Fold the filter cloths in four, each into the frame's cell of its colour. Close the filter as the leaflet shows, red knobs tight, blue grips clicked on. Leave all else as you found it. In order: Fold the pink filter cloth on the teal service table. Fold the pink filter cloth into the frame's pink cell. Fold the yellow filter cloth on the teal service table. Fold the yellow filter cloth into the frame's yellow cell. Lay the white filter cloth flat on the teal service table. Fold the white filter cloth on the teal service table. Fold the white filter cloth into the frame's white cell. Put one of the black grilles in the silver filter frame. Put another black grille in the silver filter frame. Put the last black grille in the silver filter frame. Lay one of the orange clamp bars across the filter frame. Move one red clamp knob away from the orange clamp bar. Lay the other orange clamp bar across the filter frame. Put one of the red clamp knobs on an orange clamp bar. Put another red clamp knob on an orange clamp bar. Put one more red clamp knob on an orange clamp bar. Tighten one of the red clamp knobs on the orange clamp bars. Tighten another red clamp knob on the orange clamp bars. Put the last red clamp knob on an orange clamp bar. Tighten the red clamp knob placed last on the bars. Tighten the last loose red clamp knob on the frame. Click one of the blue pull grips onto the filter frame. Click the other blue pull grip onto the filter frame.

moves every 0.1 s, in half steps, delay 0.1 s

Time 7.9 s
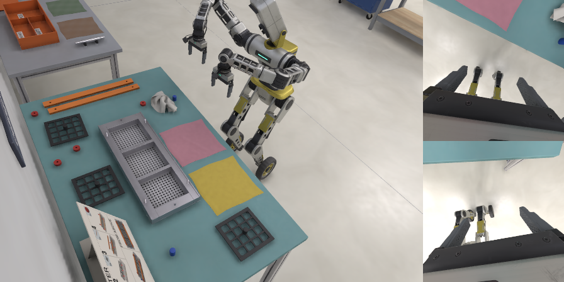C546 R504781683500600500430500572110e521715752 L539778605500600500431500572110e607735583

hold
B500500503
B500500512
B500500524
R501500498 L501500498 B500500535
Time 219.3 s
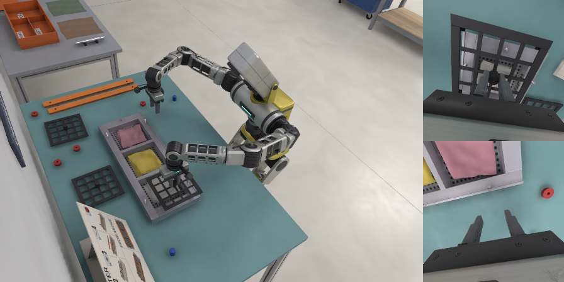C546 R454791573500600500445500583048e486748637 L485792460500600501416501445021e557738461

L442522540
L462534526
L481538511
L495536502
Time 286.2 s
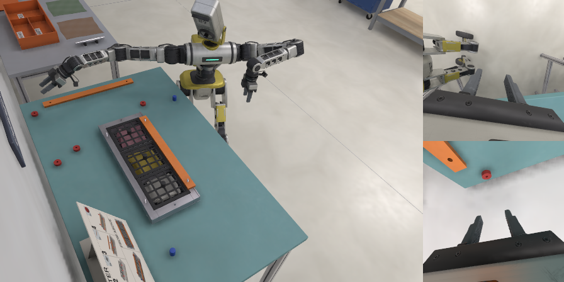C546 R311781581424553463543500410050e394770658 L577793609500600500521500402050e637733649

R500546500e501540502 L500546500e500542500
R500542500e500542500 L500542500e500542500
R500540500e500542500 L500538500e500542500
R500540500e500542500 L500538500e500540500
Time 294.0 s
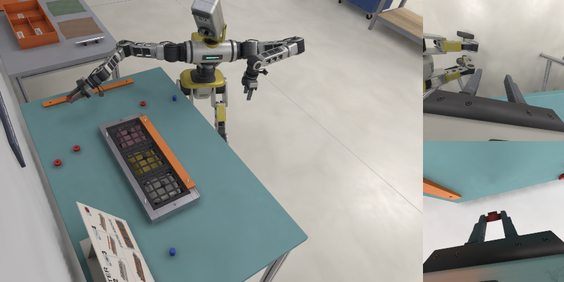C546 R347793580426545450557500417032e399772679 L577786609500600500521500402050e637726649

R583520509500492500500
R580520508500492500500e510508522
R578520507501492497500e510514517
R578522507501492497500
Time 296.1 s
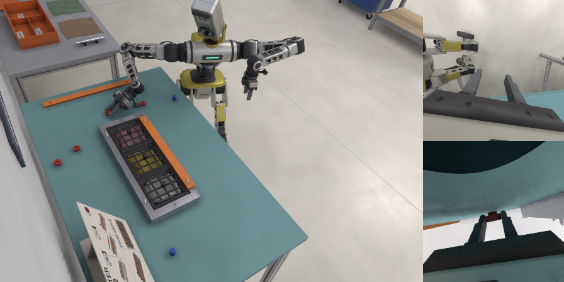C546 R387816585431545444563500423032e401777682 L577786609500600500521500402050e637726649

hold
hold
R500500500500500500510
R500500500500500500504
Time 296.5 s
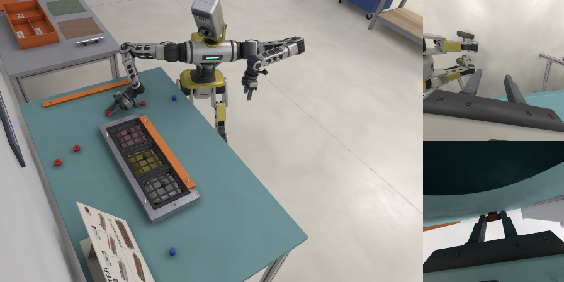C546 R387816585431545444563500423032e401777682 L577786609500600500521500402050e637726649

R500500500500500500520
R500498500
hold
hold
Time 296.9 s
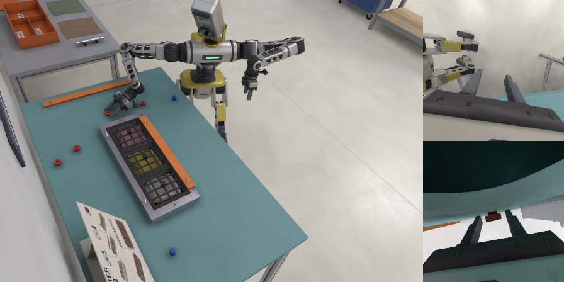C546 R387816585431545444563500423052e401777682 L577786609500600500521500402050e637726649

R503490501
R506472504e503500507
R510460509e505500511
R512456508e502496510
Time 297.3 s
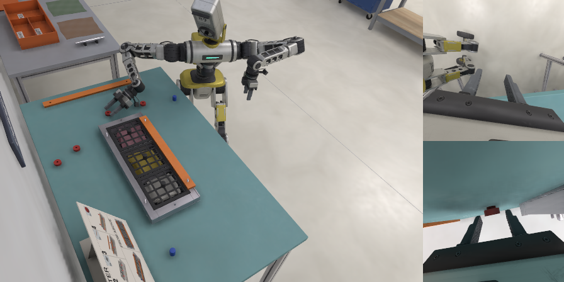C546 R389811585431546444563499423052e402777684 L577786609500600500521500402050e637726649

R510466507e501496506
R503484503
R500496500
hold
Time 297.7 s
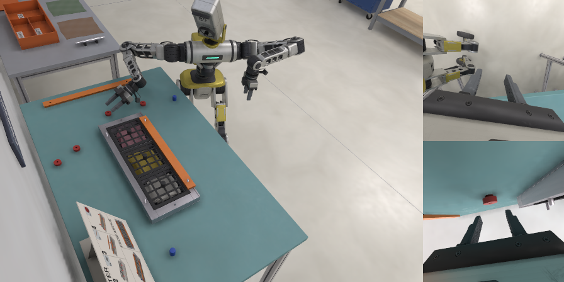C546 R390806586431546444563500423052e402777684 L577786609500600500521500402050e637726649

hold
R492492506506502493500
R482482514511502486500
R475476527516504477500
R469472534521506473500e505490515
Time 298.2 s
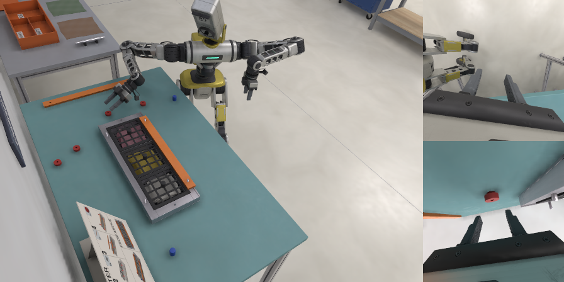C546 R387804588434553447562500422052e402775687 L577786609500600500521500402050e637726649

R466474537522506471500e504494514
R462478539522504471500e502492510
R461482541522504471500e499490503
R462486543522506471500e496490502
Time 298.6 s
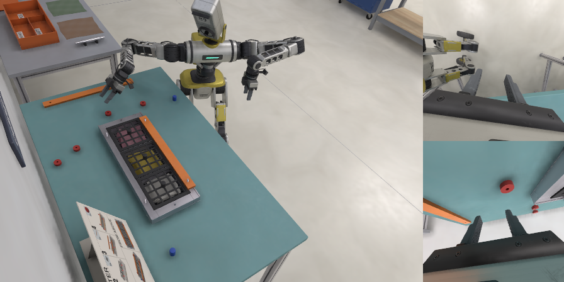C546 R379798597446574460559499419052e403773689 L577786609500600500521500402050e637726649

R461492546522506471500e496490495
R460496548522506471500e495490494
R459500551520504471500
R457504552520502471500
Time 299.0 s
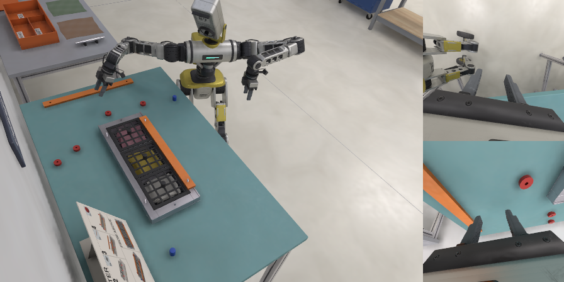C546 R371797607463590475556500417052e402771688 L577786609500600500521500402050e637726649

R455508555521502469500
R452512559521500469500
R450514564520500471500e493462494
R450516564520500471500e492448492
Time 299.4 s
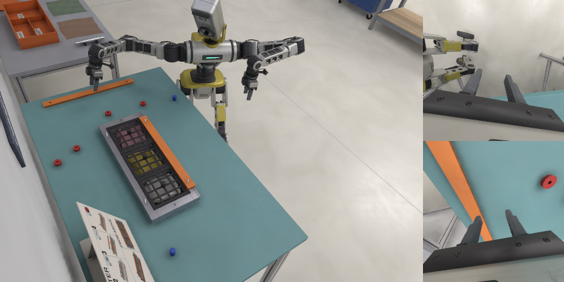C546 R361799619485598489555499417052e400765686 L577786609500600500521500402050e637726649

R459512551516500477500e492458486
R473508534510500487500
R488504516505500496500
hold
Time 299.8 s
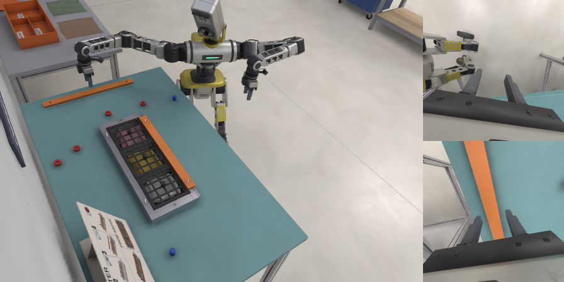C546 R353801629500600499555499417052e399759684 L577786609500600500521500402050e637726649

R498502501
hold
hold
R500510500
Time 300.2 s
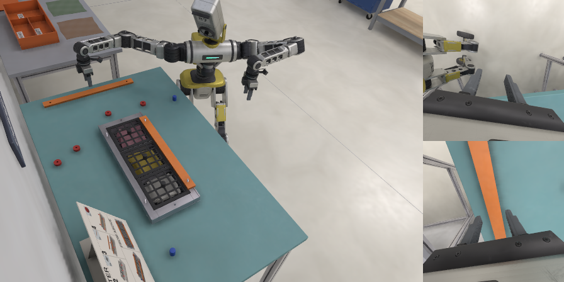C546 R353801629500600500555500417052e399759684 L577786609500600500521500402050e637726649

R500520500
R500530500
R500536500
R500538500
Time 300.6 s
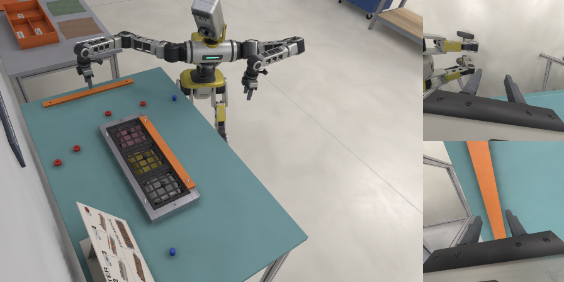C546 R353806629500600500555500417052e399761684 L577786609500600500521500402050e637726649

R500538500
R500538500
R500538500
R500530500
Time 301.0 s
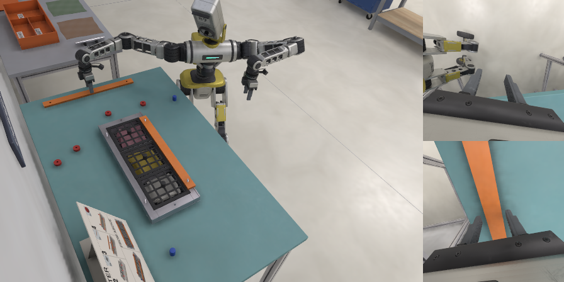C546 R353815629500600500555500417052e399763685 L577786609500600500521500402050e637726649

R500518500
R500508500
hold
hold
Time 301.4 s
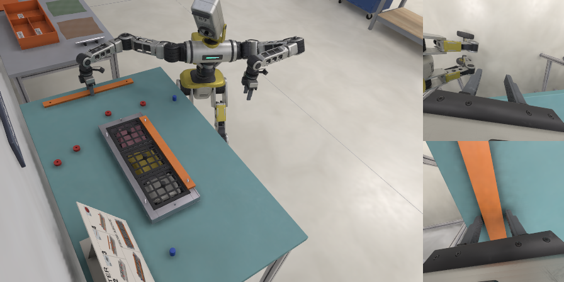C546 R353818629499600500555500417052e400763685 L577786609500600500521500402050e637726649

hold
R500500500500500500468
hold
hold
hold
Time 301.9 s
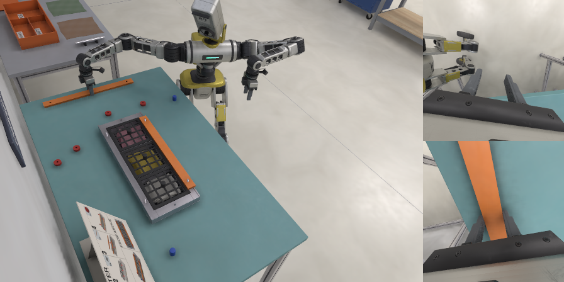C546 R353818629499600500555500417040e400763685 L577786609500600500521500402050e637726649

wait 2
R500486500
R500470500
R500454500
R500444500
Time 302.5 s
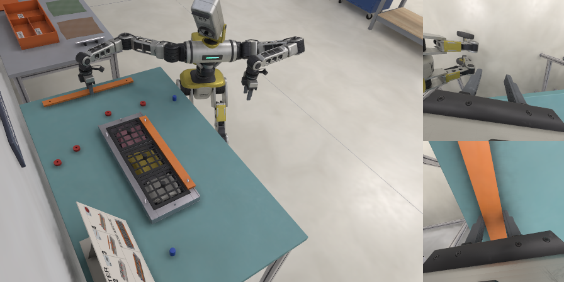C546 R353814629500600500555500417040e399762685 L577786609500600500521500402050e637726649

R500442500e498492495
R500442500e498492495
R500444500e496476495
R500446500e500464496
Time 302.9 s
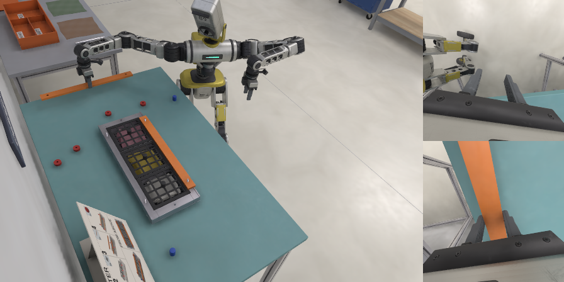C546 R353802629500600500555500417040e399758684 L577787609500600500521500402050e637726649

R502456499e498466495
R500472500e498476496
R500486500e500486500
hold
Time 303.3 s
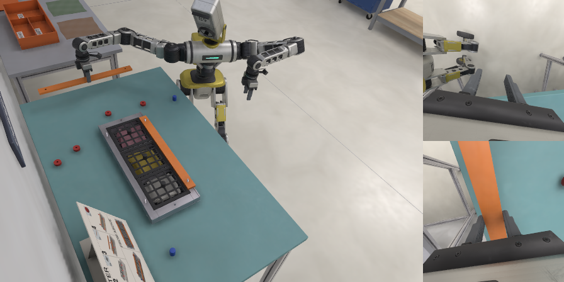C546 R353794629500600500555500417040e399753683 L577786609500600500521500402050e637726649

hold
hold
B500500501
B500500509
B500500524
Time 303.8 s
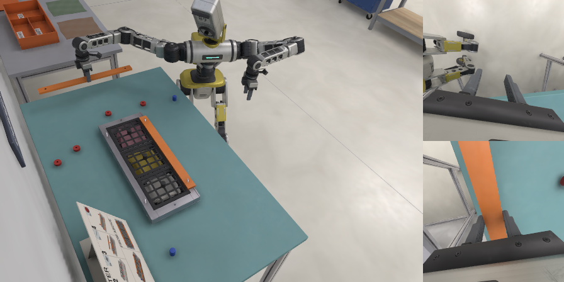C546 R353794629500600500555500417040e399753683 L578786609500600500522500402050e638726650

R501496497 L503500501 B500500541
R503496497 B500500555
B500500564
R501498497 B500500567
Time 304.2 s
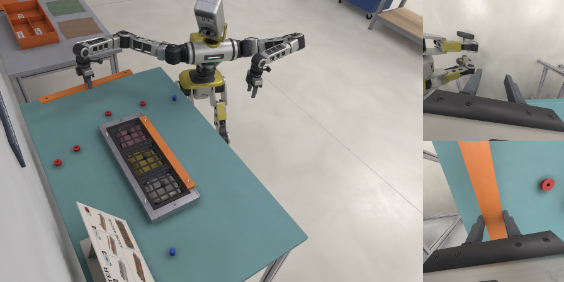C546 R362794607500600500566500425040e400753664 L587786618500600500535500406050e641726669

B500500564
R500498500 B500500556
B500500545
R498498502 B500500529
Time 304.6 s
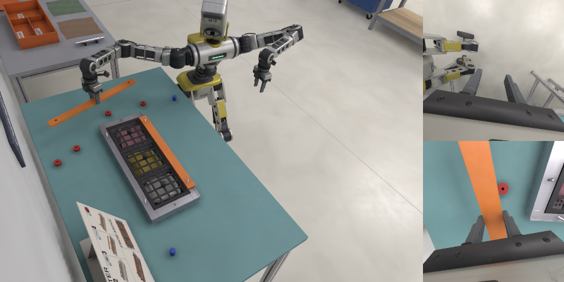C546 R378794579500600500579500438040e405753643 L597786631500600500551500414050e641726690

R498498502 B500500512
R498498504 L498500498
hold
L500500500
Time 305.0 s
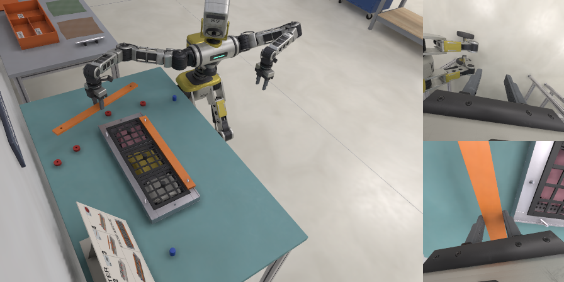C546 R381794574500600500581500441040e406753641 L599786633500600500554500416050e641726692

hold
hold
hold
B504500500
B514500501
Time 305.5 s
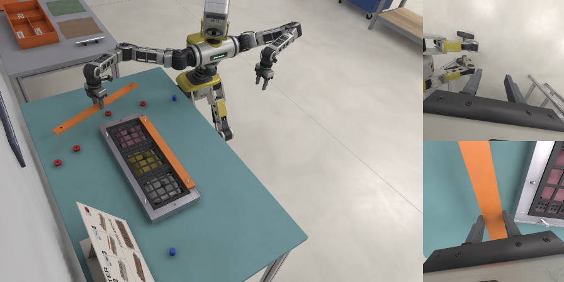C546 R382794574500600499581500441040e406753641 L599786633500600500554500416050e641726692

B528500502
B542500503
B552500503
B558500504
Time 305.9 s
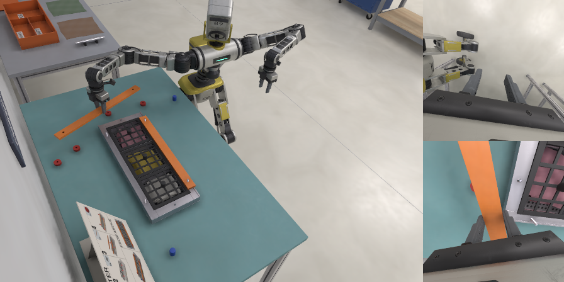C546 R389794562500600499581500441040e415753626 L606786623500600500555499416050e650726679

B560500504
B557500504
B549501503
B537501503
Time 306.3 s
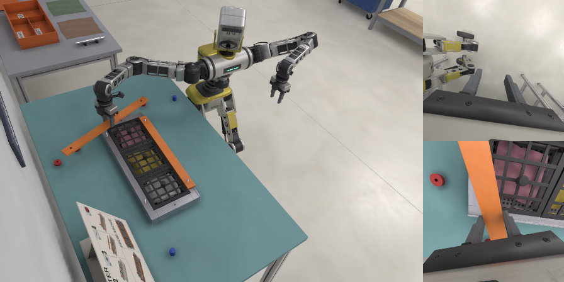C546 R405794539500600500582500443040e429753604 L621786602500600500556500417050e663726660

B524500502
hold
hold
hold
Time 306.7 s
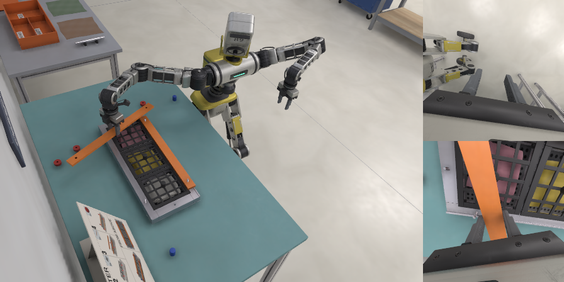C546 R410794531500600500582500443040e432753599 L626786595500600500556500417050e667726655

hold
hold
hold
hold
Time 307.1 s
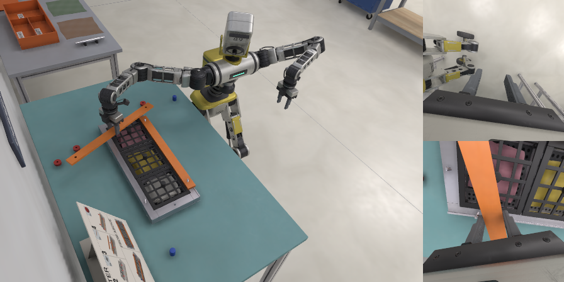C546 R410794532500600499582500443040e432753599 L626786596500600500556500417050e666726655

E498500
E481498
E452494
E421489
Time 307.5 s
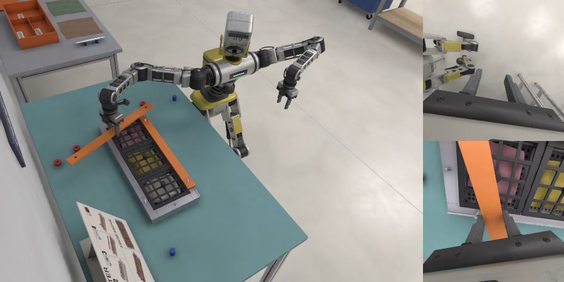C546 R410794531500600499582500443040e432753599 L626786596500600500556500417050e667726655

E403487
E405487
E428490
hold
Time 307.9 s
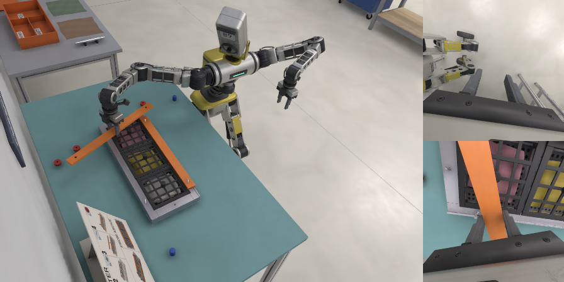C546 R410794531500600499582500443040e432753599 L626786596500600500556500417050e667726655

hold
hold
hold
hold
hold
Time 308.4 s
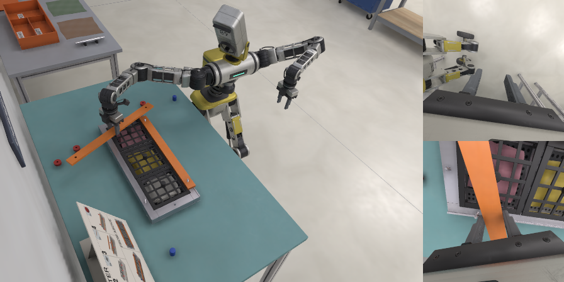C546 R410794531500600499582500443040e432753599 L626786596500600500556500417050e667726655

hold
R503498493500508500500
R508498486500518500500
R512498478500526500500
R513498475500530500500
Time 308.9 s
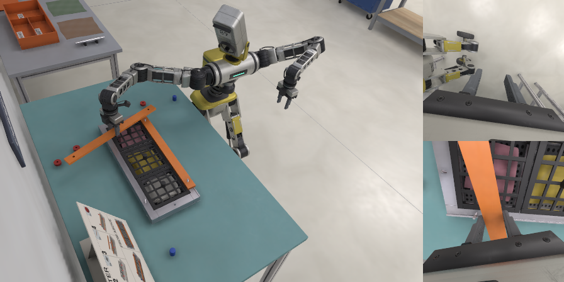C546 R411794529500600500574500433040e432753597 L626786596500600500556500417050e667726655

R513498475500532500500
R514498474500534500500
R514498474500534500500
R514498474500532500500
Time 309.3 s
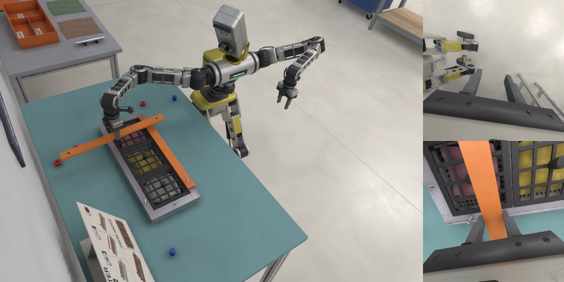C546 R414795523500600500555500416040e433753592 L626786596500600500556500417050e667726655

R513498475500532500500
R512498474500532500500
R512498474500532500500
R514498474500534500500
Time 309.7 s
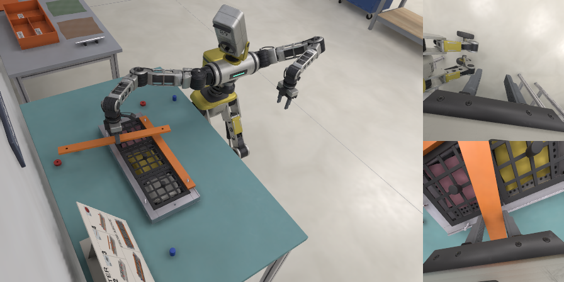C546 R417795517500600500532500405040e434752586 L626786596500600500556500417050e667726655

R514498474500534500500
R513498475500532500500
R513498473500532500500
R513498473500534500500
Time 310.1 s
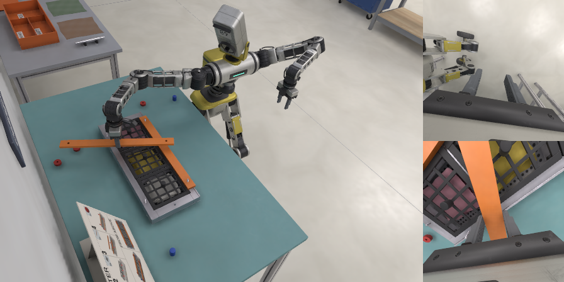C546 R419795512500600500506500400040e435752581 L626786596500600500556500417050e667726655

R513500473500532500500
R512500474500532500500
R513498473498532501500
R515498471498534501500
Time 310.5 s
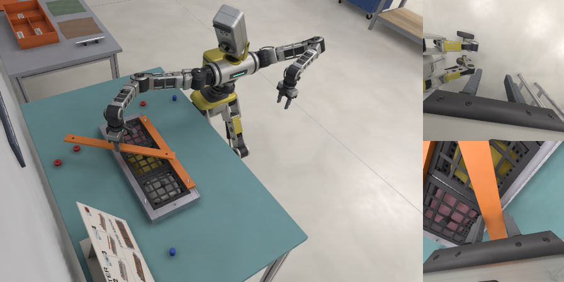C546 R422795506500600500481500402040e437753575 L626786596500600500556500417050e667726655

R514498470500534500500
R512498471500532500500
R513500473500532500500
R512500474500534500500
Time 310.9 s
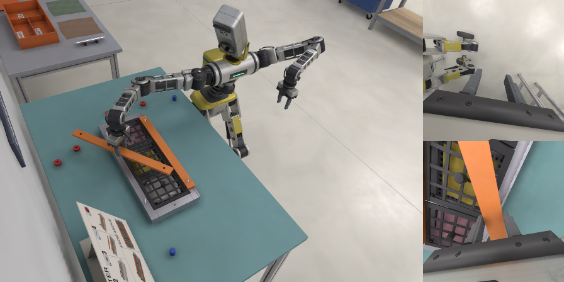C546 R425795499500600500456500410040e439753569 L626786596500600500556500417050e667726655

R512500474500534500500
R513500475500532500500
R509500477500532500500
R509500480500532500500
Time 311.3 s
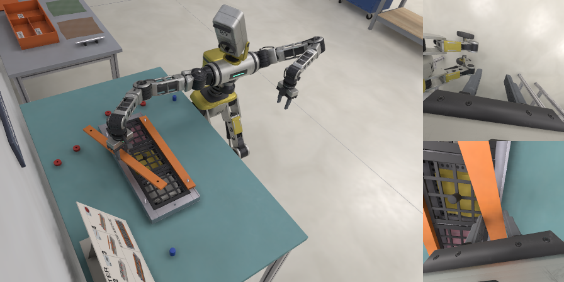C546 R427796494500600500434500425040e442754563 L626786596500600500556500417050e667726655

R508506483498532501500
R508512486498532501500
R505514490500524500500
R503512493500516500500
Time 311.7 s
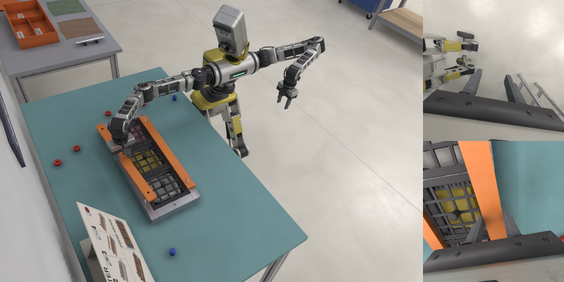C546 R429798490500600500419500442040e444755560 L626786596500600500556500417050e667726655

R501506497500508500500
hold
hold
hold
hold
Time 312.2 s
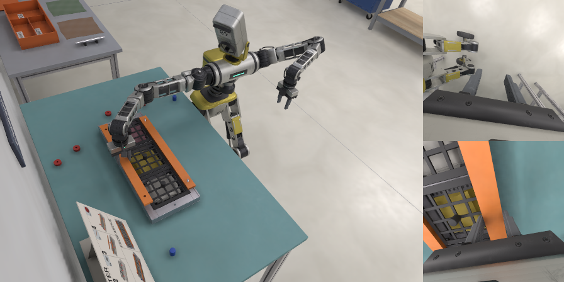C546 R429799490500600500417500445040e444755560 L626786596500600500556500417050e667726655

hold
R501496502
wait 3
R500500500
R500504500
R499506503
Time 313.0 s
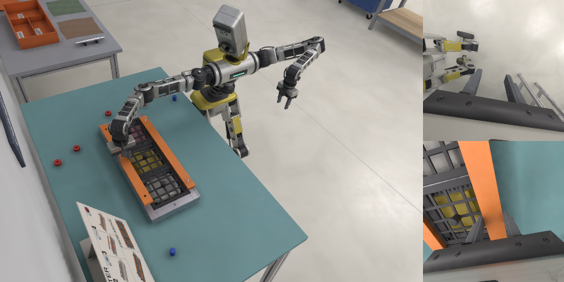C546 R429800490500600500417500445040e444755560 L626786596500600500556500417050e667726655

R499508503500502500500
R500508500
R502508499
R502506499
